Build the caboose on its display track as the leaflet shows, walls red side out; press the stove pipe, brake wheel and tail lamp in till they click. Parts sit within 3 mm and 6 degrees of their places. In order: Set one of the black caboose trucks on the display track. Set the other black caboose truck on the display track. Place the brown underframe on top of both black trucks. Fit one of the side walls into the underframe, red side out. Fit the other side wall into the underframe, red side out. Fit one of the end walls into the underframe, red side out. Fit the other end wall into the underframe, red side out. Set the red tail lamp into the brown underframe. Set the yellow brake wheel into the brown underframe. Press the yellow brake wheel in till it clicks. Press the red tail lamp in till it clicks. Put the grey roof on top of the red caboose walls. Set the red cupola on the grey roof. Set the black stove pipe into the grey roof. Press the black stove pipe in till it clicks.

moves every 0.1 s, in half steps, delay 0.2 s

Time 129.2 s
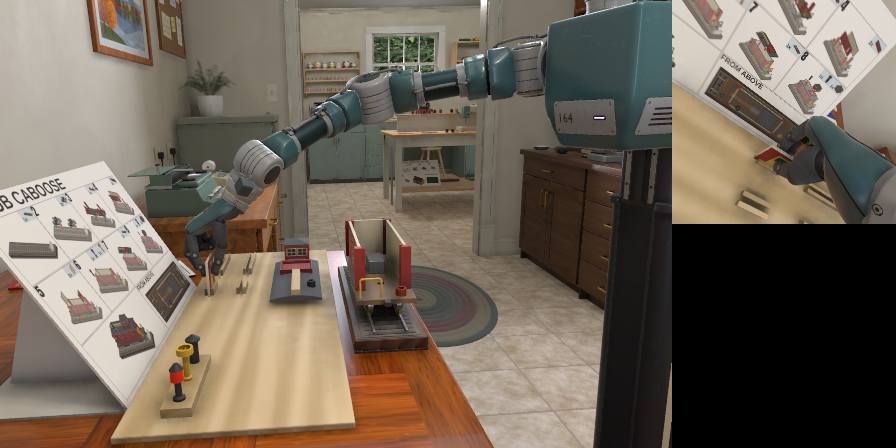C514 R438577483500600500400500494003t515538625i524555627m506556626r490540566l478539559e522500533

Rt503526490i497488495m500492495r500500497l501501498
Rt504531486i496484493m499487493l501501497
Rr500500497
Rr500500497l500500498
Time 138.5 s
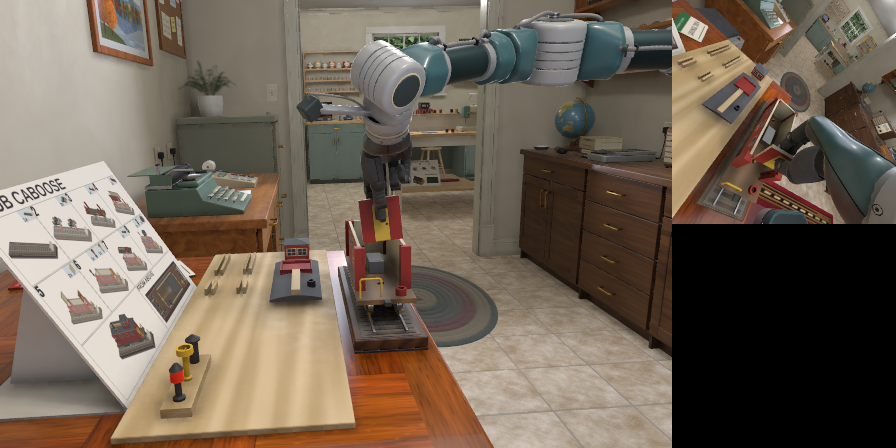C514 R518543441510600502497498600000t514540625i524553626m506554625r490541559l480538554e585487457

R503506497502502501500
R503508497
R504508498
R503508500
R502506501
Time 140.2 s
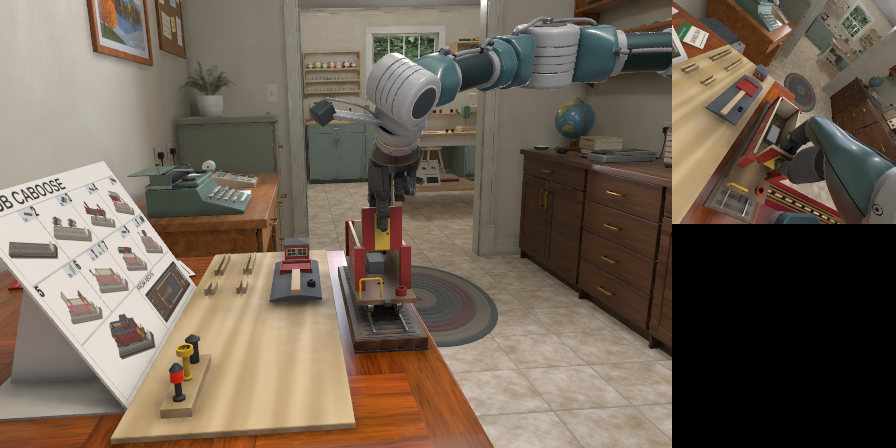C514 R518547441500600502499498600000t514540625i524553626m506554625r490541559l480538554e585488462

R504528498
R504544498
R501550498
R503554500
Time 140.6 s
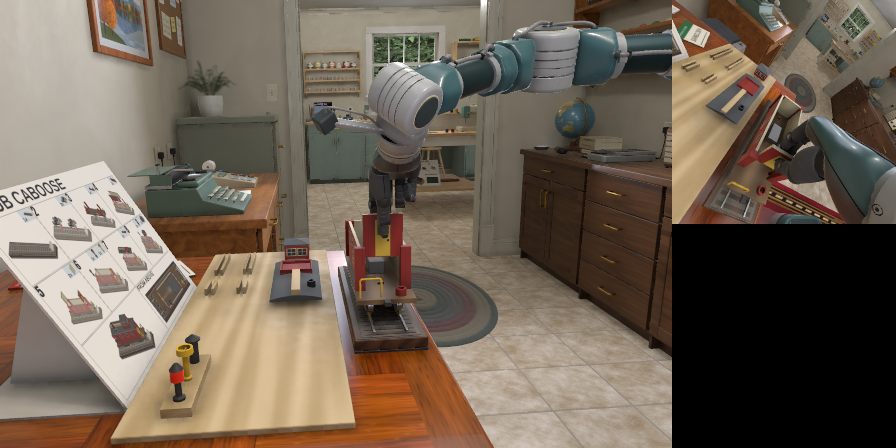C514 R518549441500600503498497600000t514540625i524554626m506554625r490541559l480538554e585489462

R504548498
R504536498e499506489
R503522497
R501510498
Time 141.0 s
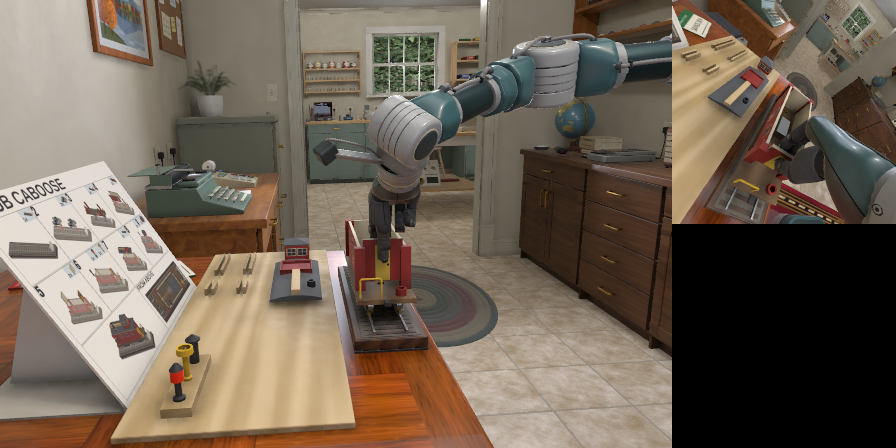C514 R518560441500600503498497600000t514540625i524554626m506555625r490541559l480538554e585495461

hold
hold
hold
hold
hold
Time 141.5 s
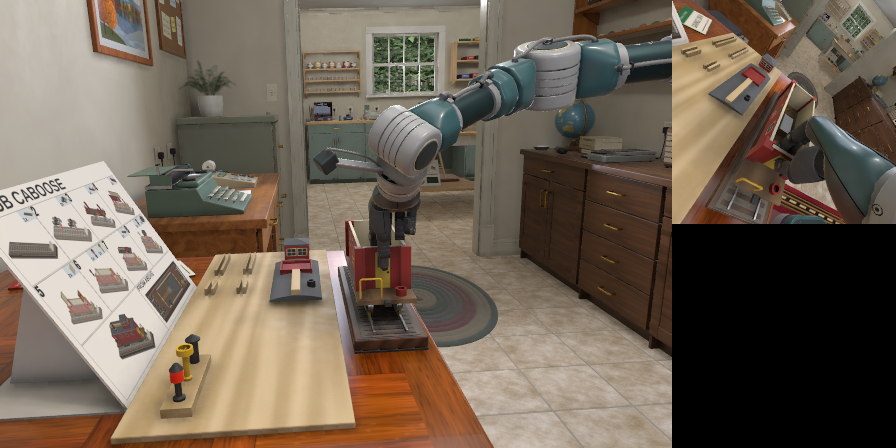C514 R518562441500600503498497600000t514540625i524554626m506555625r490541559l480538554e585496459

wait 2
Rt502515495i498492497m500493497l499500500
Rt500501500i500499500m500499500l500500501
Rt500499500i500501500m500501500l501500500
Rt500499500i500502500m500502500l501500500
Rt500499499i500502499m500502499
Rt500498499i500503499m500503499
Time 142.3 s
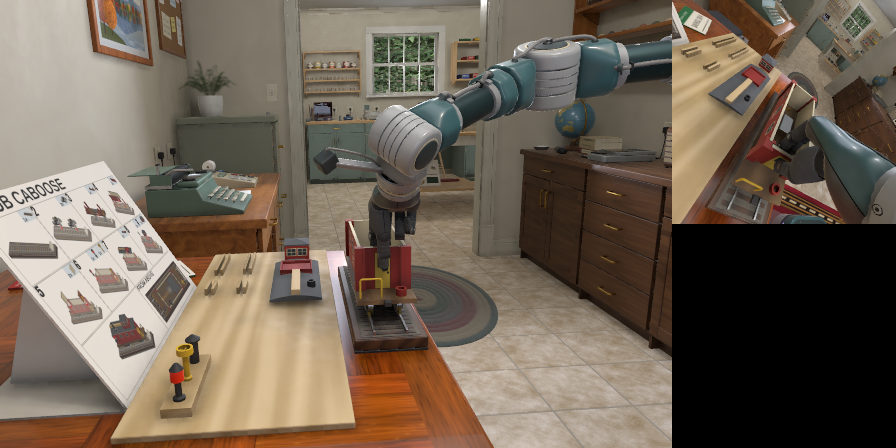C514 R518562441500600503498497600003t514538625i524555627m506556626r490541558l480538554e585495460

R503500500t500492499i499508499m500508499r500500502l500500501
Rt501491500i500509500m500509500l500500503
Ri500507500m500505501r500501504
R501494498m500502501r500500504
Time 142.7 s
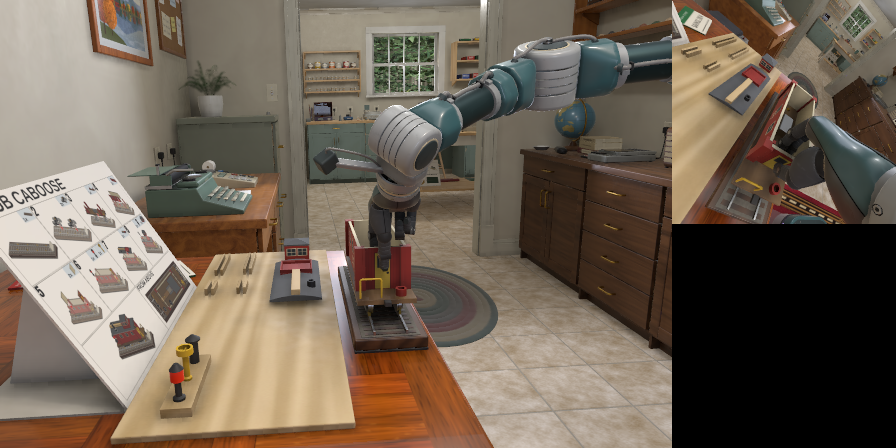C514 R518562441500600503498497600013t514533624i524561625m506562625r490541559l479538555e585495459

R501484498t500499500r499500503l500500501
R503468500l500501501
R503450500r500500502
R503442500l500501501
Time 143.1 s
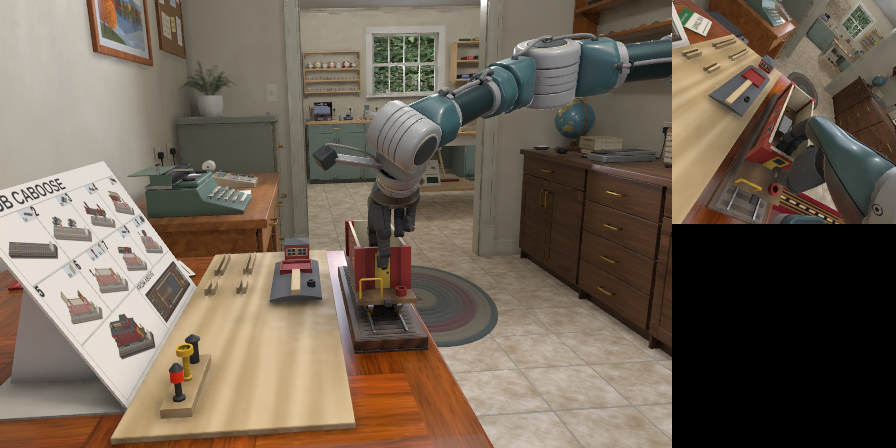C514 R518560441500600503498497600022t515528624i524566625m506565625r490541564l479538557e585495460

R503446500l500500501
R503460500r500499501l500500501
R503472500
R503484497
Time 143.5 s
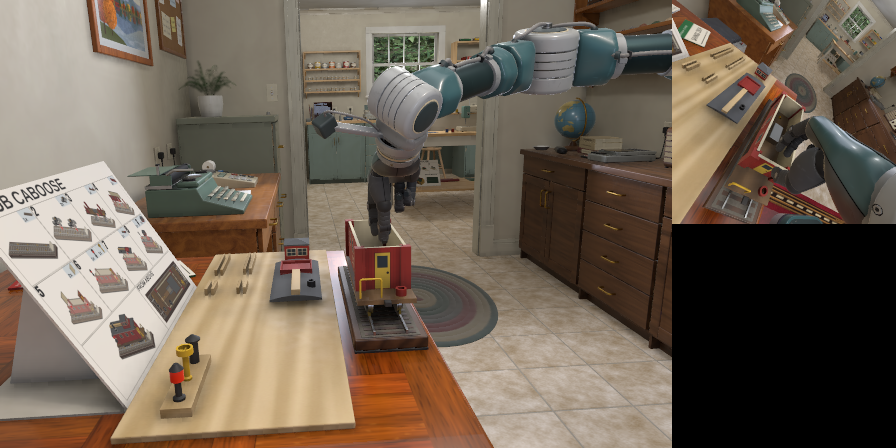C514 R518549441500600503498497600022t515528624i524566625m506565625r490541565l479539559e585490462

hold
hold
R503500500
hold
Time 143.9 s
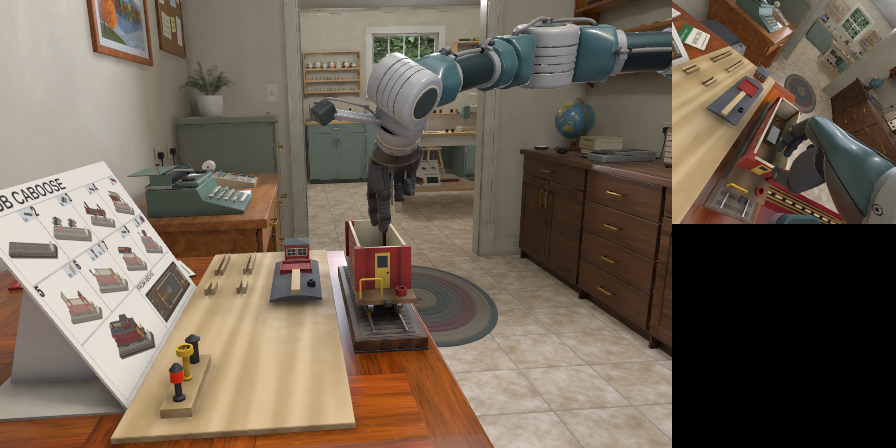C514 R518546441500600503498497600022t515528624i524566625m506565625r490540566l478539559e585488462

hold
B504499500
B512498500
B521498500
B530497500
B537497501
B544496501
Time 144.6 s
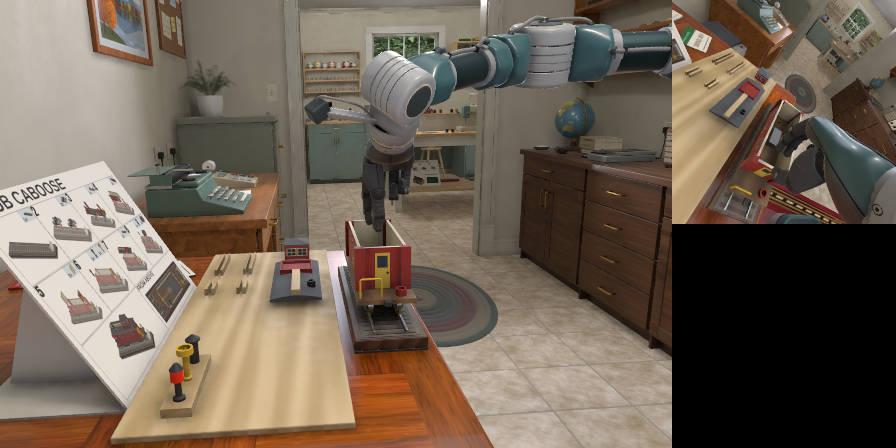C514 R515546440500600502498498600022t515528624i524566625m506565625r490540566l478539559e581488461

B547495501
B549494500
B549495500
B548495500
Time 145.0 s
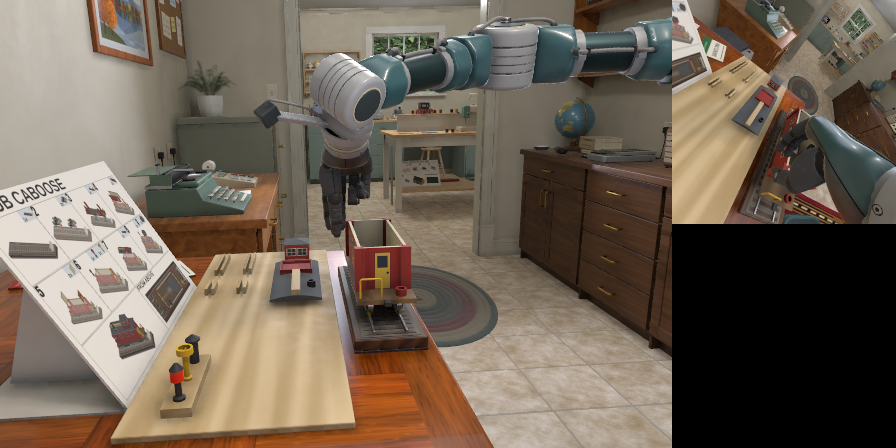C514 R498546436500600503498497600022t515528624i524566625m506565625r490540566l478539559e565488458

B544496501
B538496501
B531497500
B523498500
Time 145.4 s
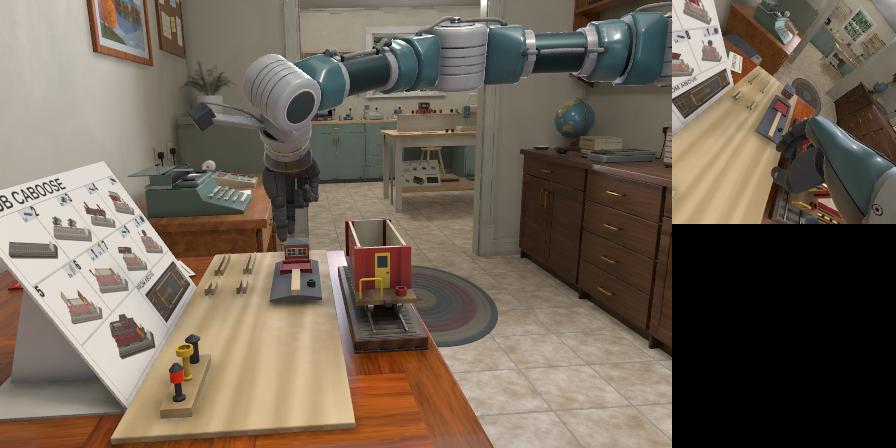C514 R479546432500600503497497600022t515528624i524566625m506565625r490540566l478539559e546488454

B514499500
hold
hold
hold
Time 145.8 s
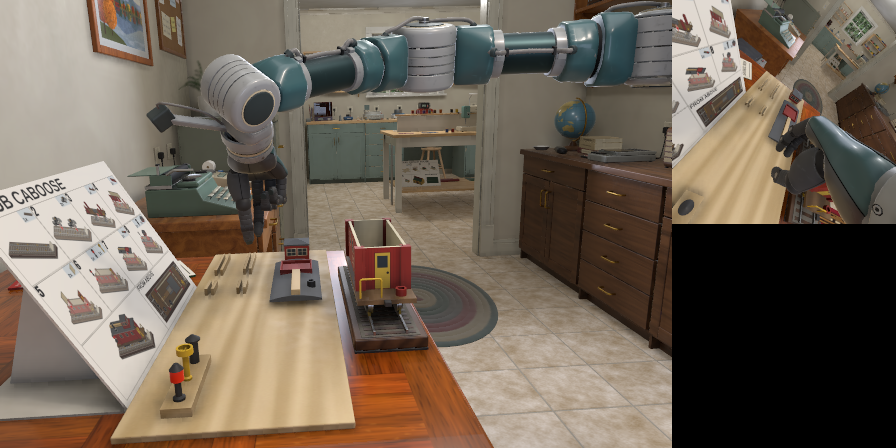C514 R469546430500600503497497600022t515528624i524566625m506565625r490540566l478539559e536488452

hold
hold
hold
hold
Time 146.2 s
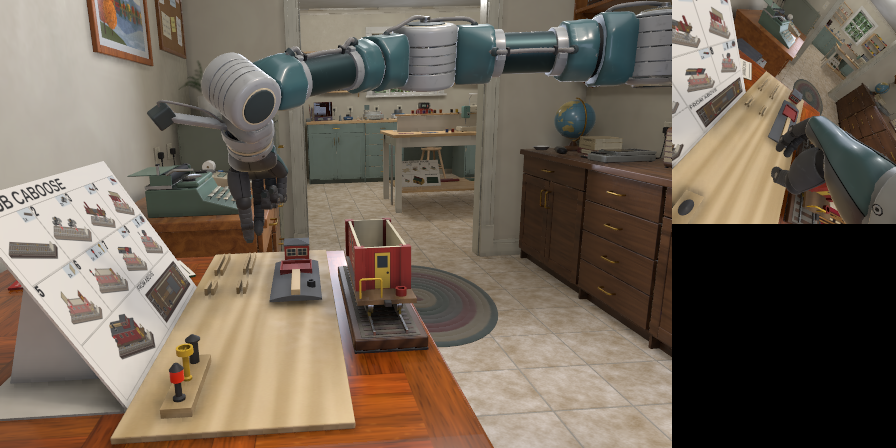C514 R469546430500600503497497600022t515528624i524566625m506565625r490540566l478539559e536488452

hold
R501502490501490498500t500496500i500504500m500504500
R495506478501478498500
R488512456503460497500i500503500
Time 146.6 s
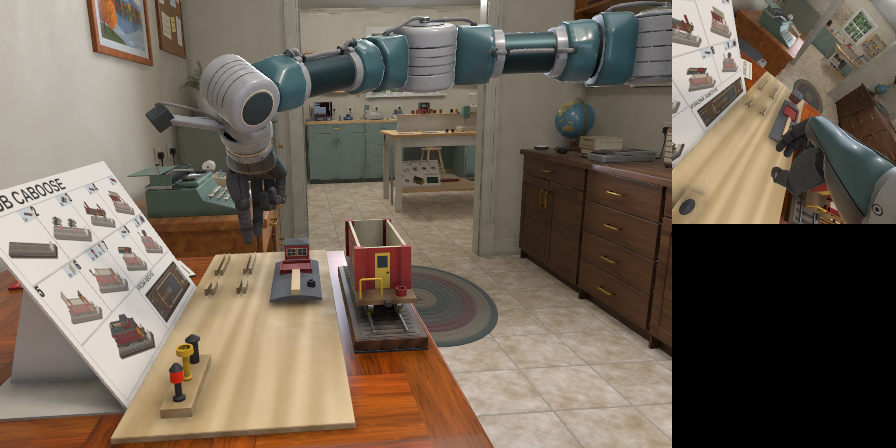C514 R469546430500600503497497600022t515528624i524566625m506565625r490540566l478539559e536488452

R481518442504444495500
R478520429506430492500
R477522425506424492500
R476522423505422494500
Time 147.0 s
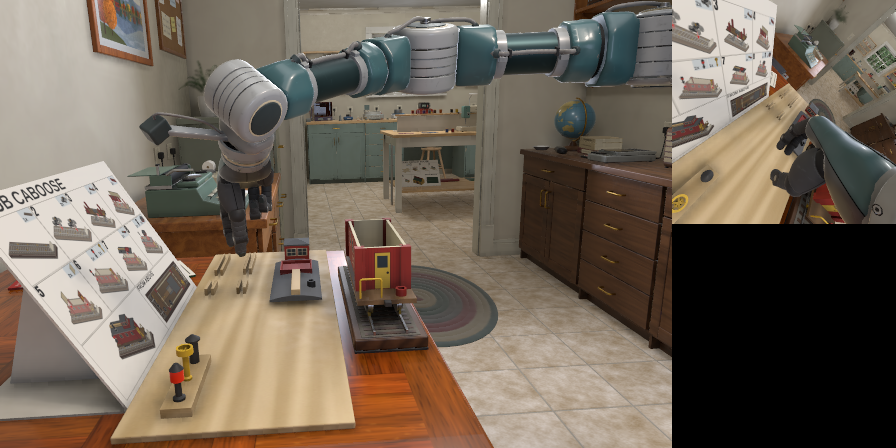C514 R465549421502600505467496594030t515525624i524569625m506569626r490540566l478539559e536489449

R475524421505422494500e500494479
R476524423505422494500
R475522421505422494500
R476522423505424494500
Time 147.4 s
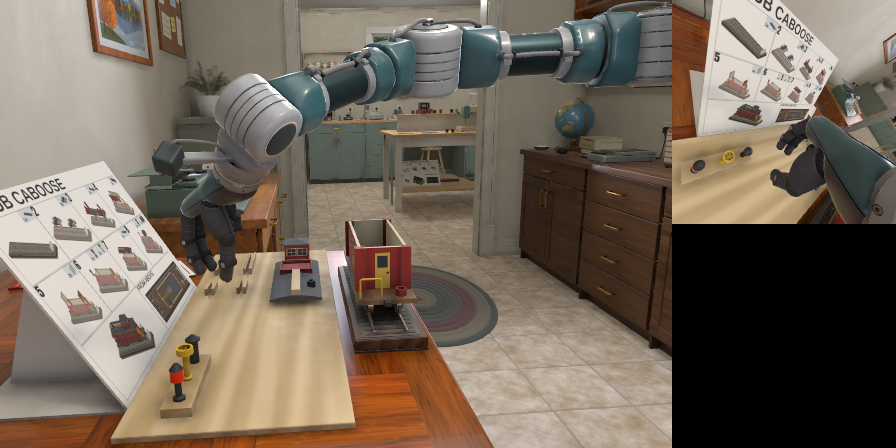C514 R460553406503599511423496564030t515525624i524569625m506569626r490540566l478539559e536490444

R477522425505426494500
R480528434504434495500
R484538445503444497500
R488546464501464498500
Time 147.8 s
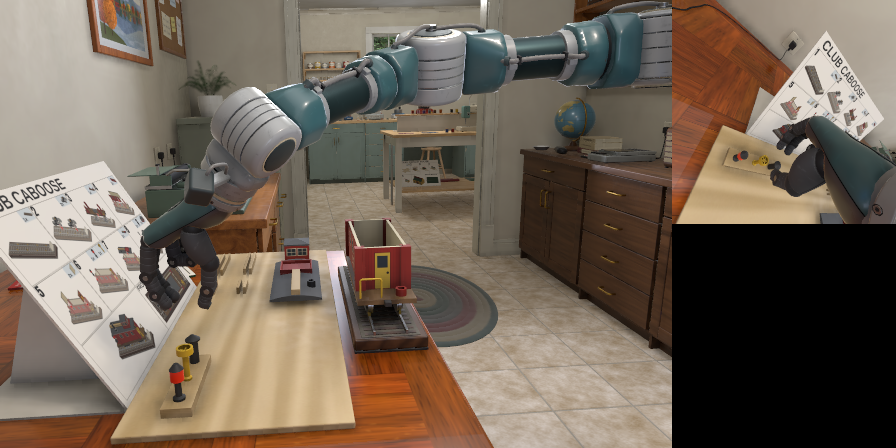C514 R455558391502599516401499517030t515525624i524569625m506569626r490540566l478539559e536492439

R496548481500480500500e505520478
R500540494
R504528498
R503514500
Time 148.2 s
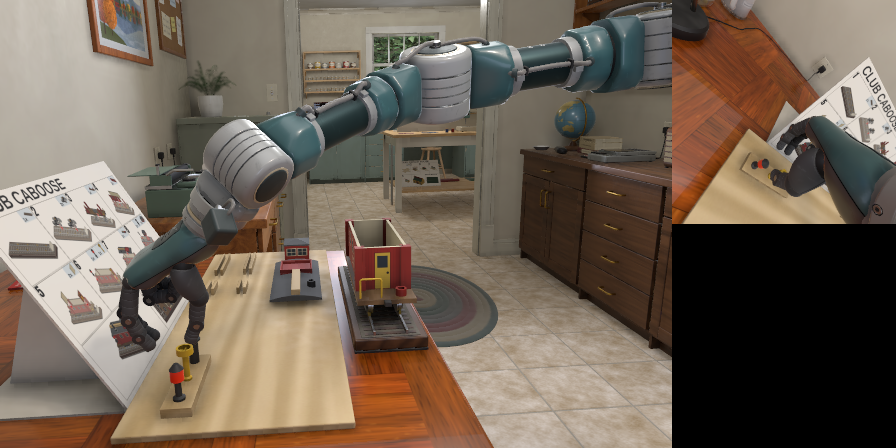C514 R452566385500598517400501494030t515525624i524569625m506569626r490540566l478539559e537498433

hold
hold
hold
hold
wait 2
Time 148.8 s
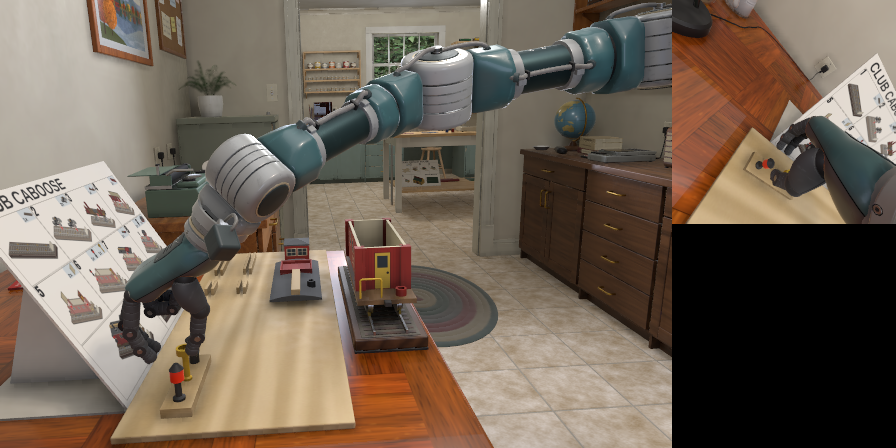C514 R452569385499599517400500494030t515525624i524569625m506569626r490540566l478539559e537500432

hold
R506502500
hold
R503500500
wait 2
R504510498500500497500
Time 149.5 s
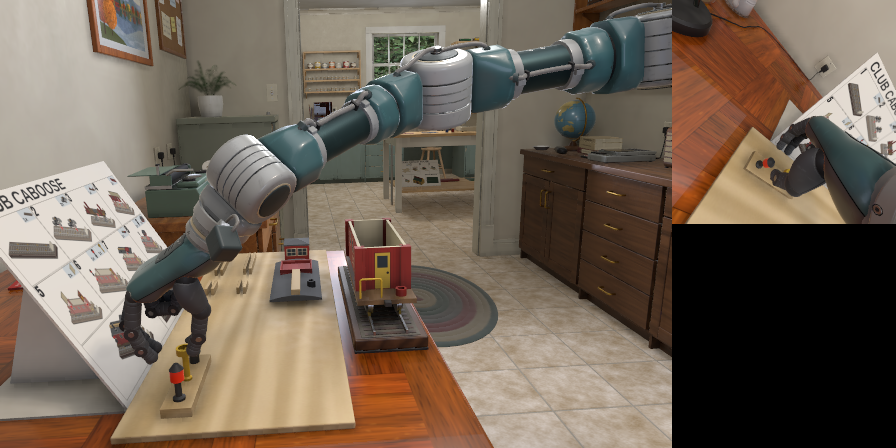C514 R452569385499599517400500494030t515525624i524569625m506569626r490540566l478539559e537500433

R506520500
R506532500
R503532500
R504528498
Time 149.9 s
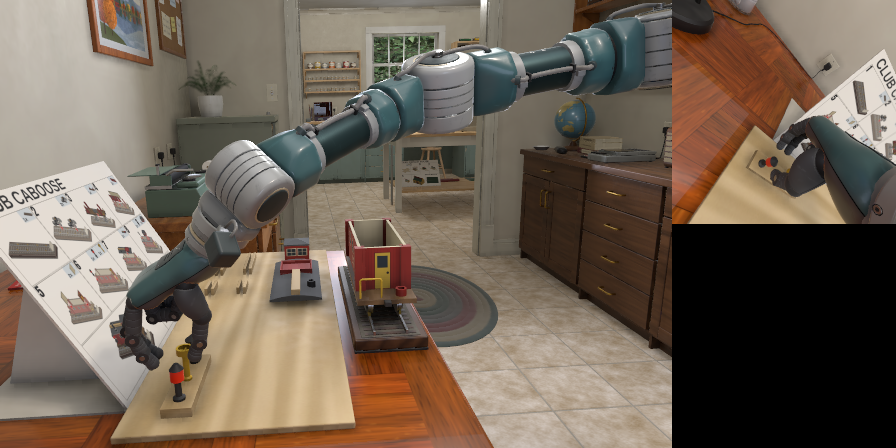C514 R453572385501599517400502494030t515525624i524569625m506569626r490540566l478539559e538501431

R504518498
R503508500
hold
hold
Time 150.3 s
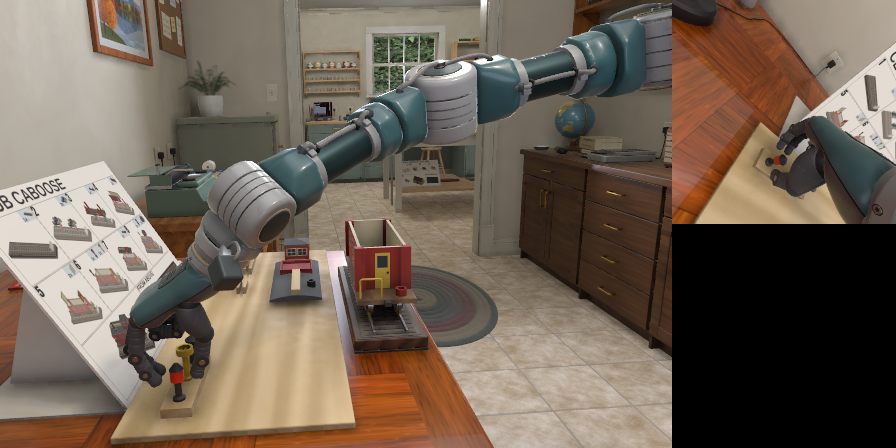C514 R453577385501599517400502494030t515525624i524569625m506569626r490540566l478539559e539505430

hold
Rt500506500i500495500m500495500
hold
Ri500495500m500494500
Rt500504500i500495500m500494500
Rt500504500i500495500m500494500
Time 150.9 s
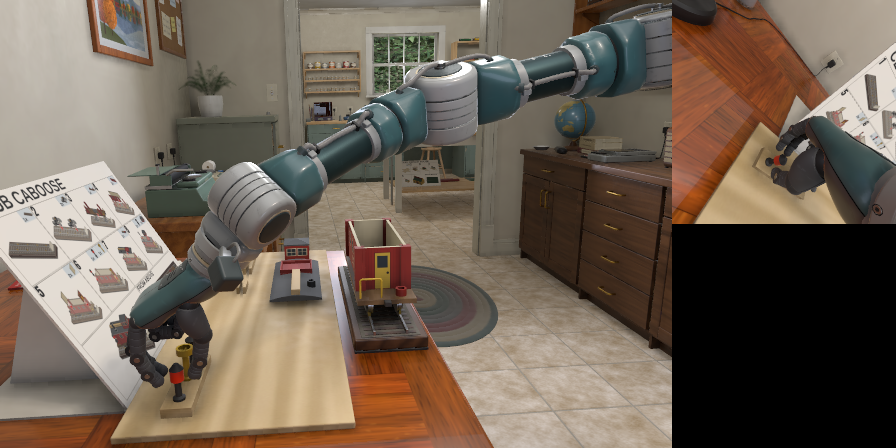C514 R453577385501599517400502494023t515529624i524566625m506566626r490540566l478539559e539505430

Rt500504500i500495500m500494500
Rt500504500i500495500m500494500
Rt500499500i500494500m500497500
Rt500501500i500498500m500498499
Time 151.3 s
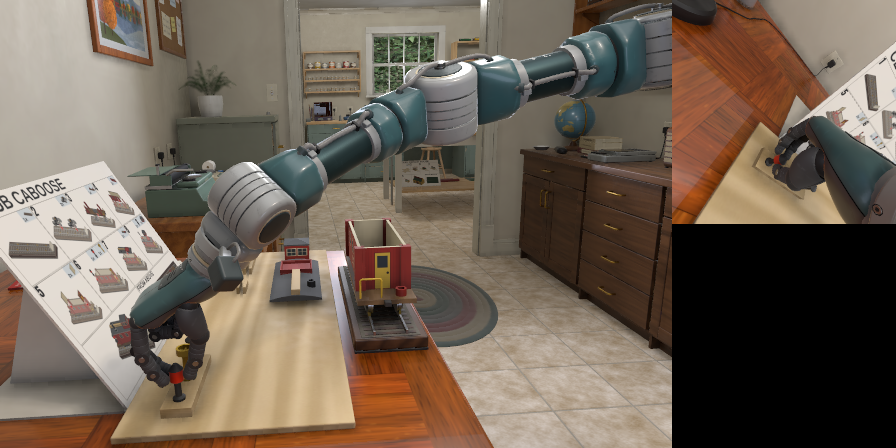C514 R453577385501599517400502494012t515533624i524560626m506559626r490540566l478539559e539505430

Rt500508498i499498499m500497498
Rt501514496i499497498m500495497r500500497l501501498
hold
Ri499494498m500494497r500500497l501501497
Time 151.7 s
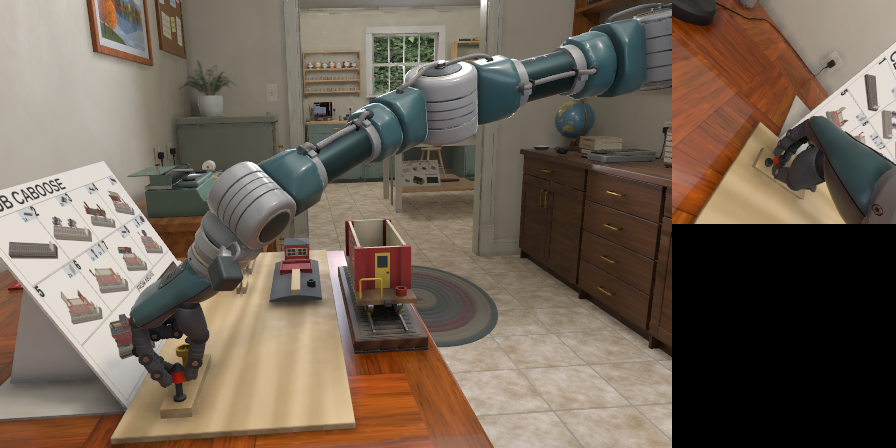C514 R453577385501599517400502494010t515532625i524557626m506557626r490540566l478539559e539505430

Rr500500497
Rr500500497l500500498
Rr500500497l500500498
hold
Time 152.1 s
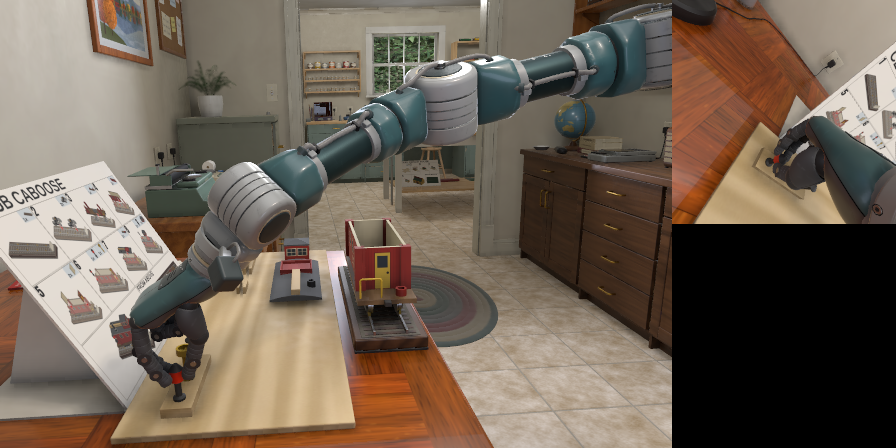C514 R453577385501599517400502494008t515535624i524558626m506557625r490540562l479540556e539505430

R503498500r500501497l500501498
R503486500
R503468500
R503440500r500501498l500501498
R507418501e487440525
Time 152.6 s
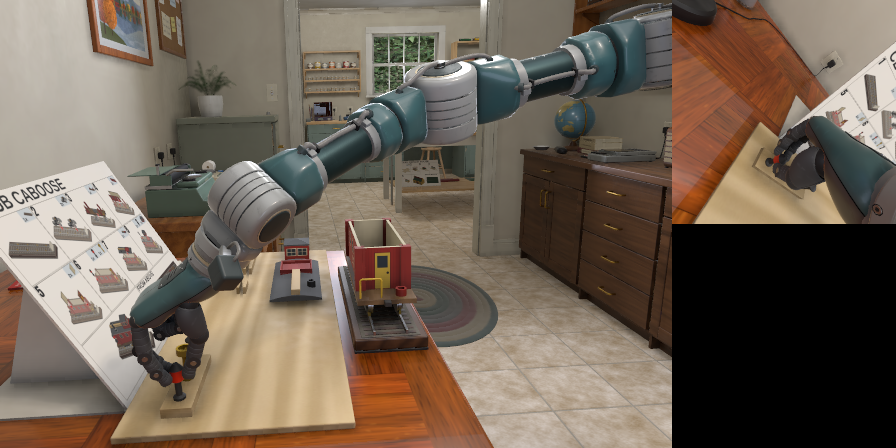C514 R453576385501599517400502494008t515534624i524558626m506557625r490541558l479541553e539505430

R521408512500500497500
R543414526501500496500r499501499
R566440545501502493500t501513496i498493498m500493497
R584470558499502492500t501514495r499502499
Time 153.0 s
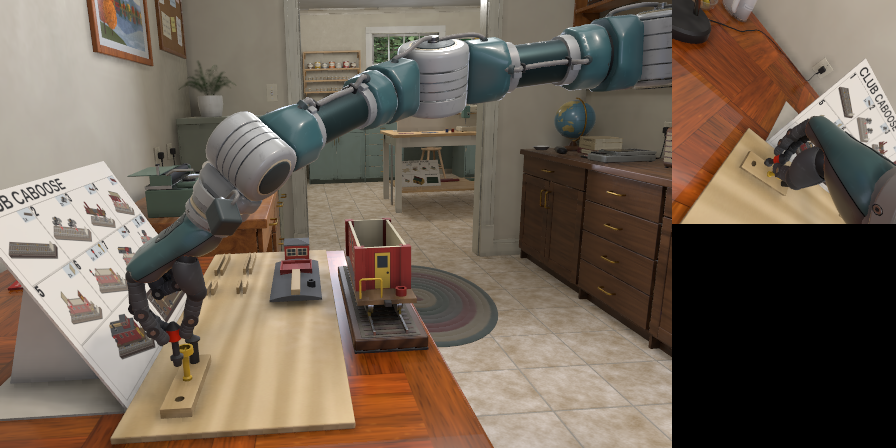C514 R454561386501599517400502493008t515534624i524558626m506557625r490541556l478542551e536495437

R595492564499500492500t501515495i498492497m499492497e509466604
R596498563501500490500r500501500e517468598
R596500563501500490500e522472592
R596500563501502490500
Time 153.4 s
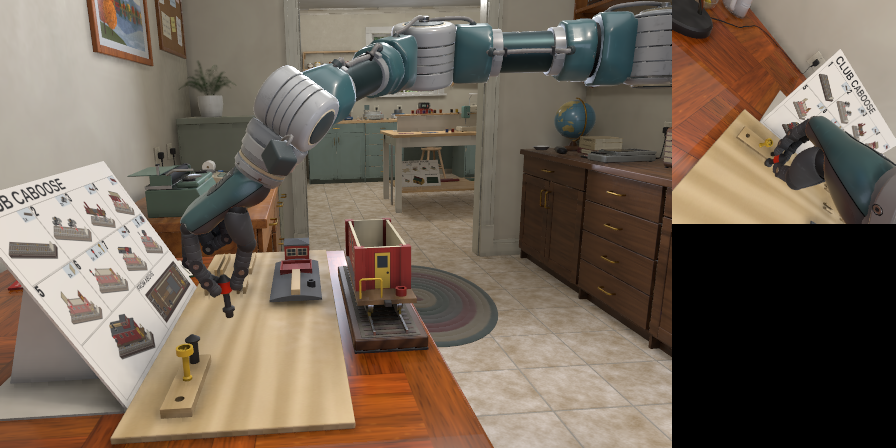C514 R469553396504599516400506494008t515535624i524558626m507557626r490543556l478542551e537486458

R596500566501502490500
R596500566501500490500
R595500564501500490500
R596498563501500490500e544488579
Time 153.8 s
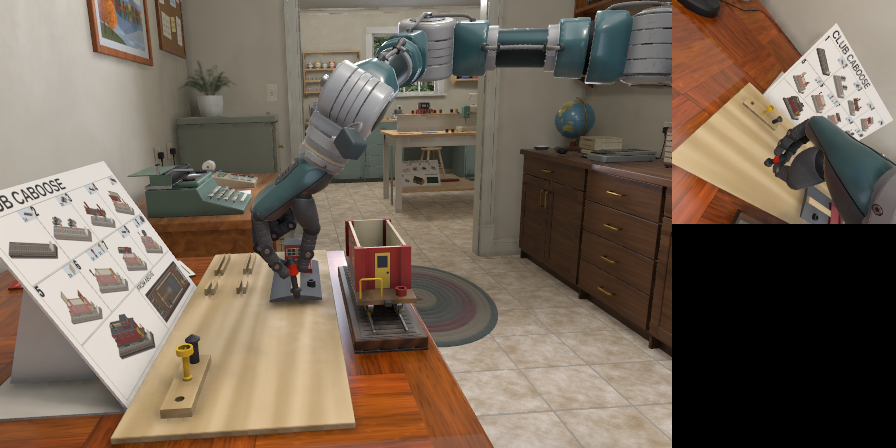C514 R488552409510598516401511495007t515535624i524558625m506556626r490543556l478542551e542483476

R595500562501500490500e548488577
R590500560501500490500
R581504556501502490500
R571506547
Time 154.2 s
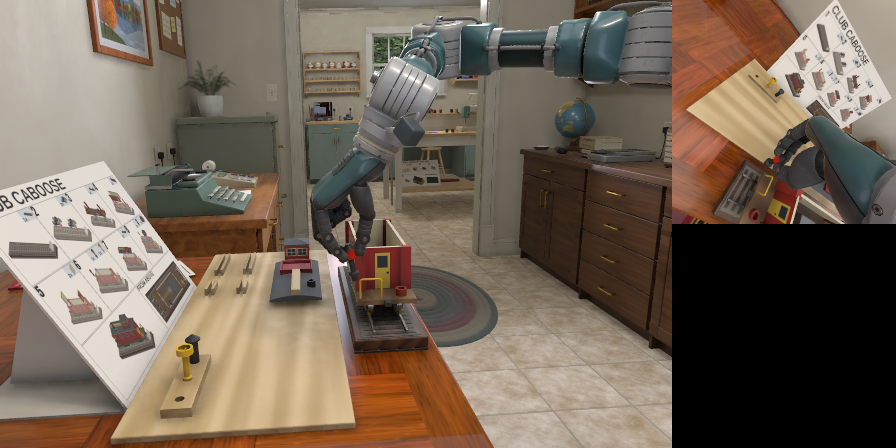C514 R507551422515598516401516494007t515535624i524558625m506556626r490543556l478542551e550482492

R553520534501500493500
R534530521
R518532510
R509524502
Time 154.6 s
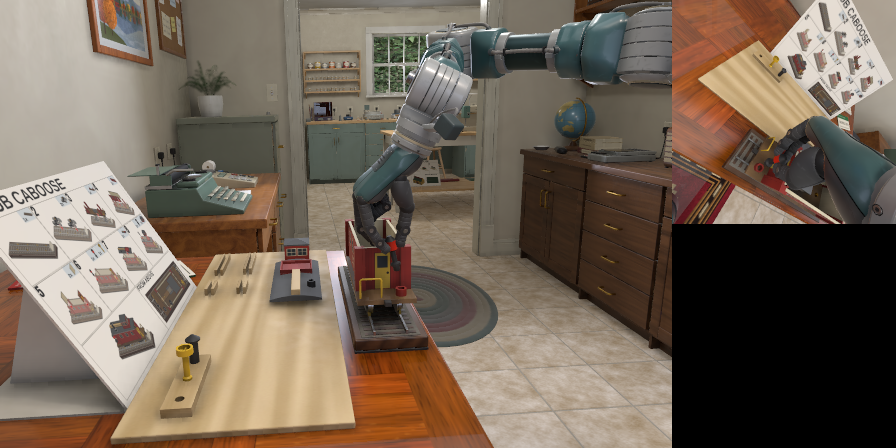C514 R521552432520597516402521495007t515535624i524558625m506556626r490543556l478542551e559484503

R504514498
hold
hold
hold
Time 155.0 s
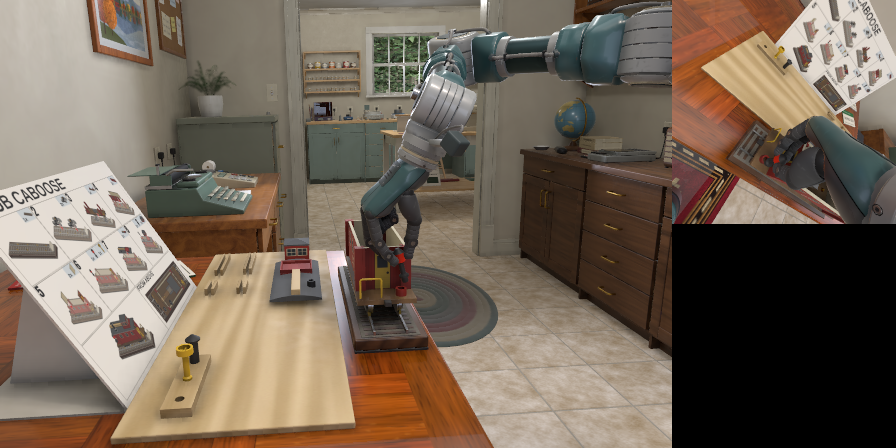C514 R523557433521596516403522495007t515535624i524558625m506556626r490543556l478542551e559486504

hold
R500506500500500503500
R500510500500500506500
R500512500
R500508500502500504500
hold
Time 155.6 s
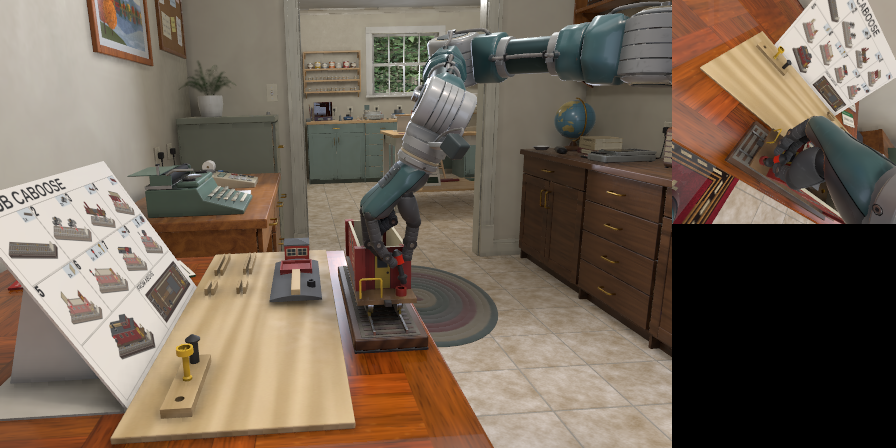C514 R523558433519597516402520495007t515535624i524558625m506556626r490543556l478542551e559486504

R501502498
hold
R501502498
hold
hold
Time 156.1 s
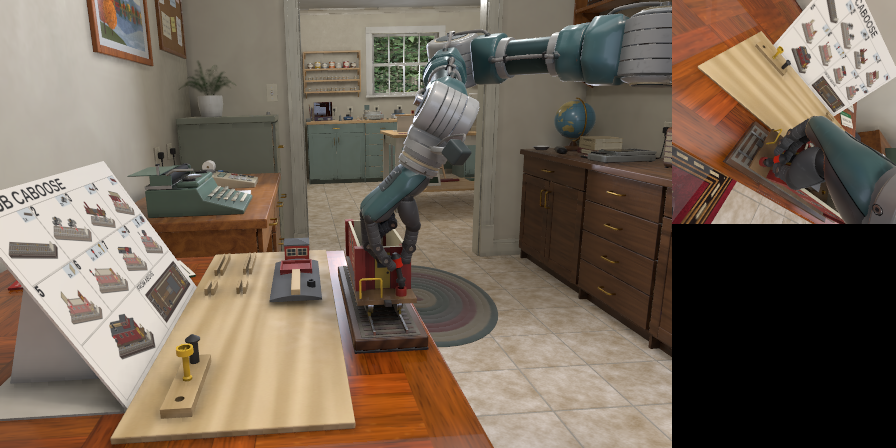C514 R522559433518597517402519495007t515535624i524558625m506556626r490543556l478542551e559486504

hold
R504502498
R504504498499500502500
hold
R500504500
hold
R498502499
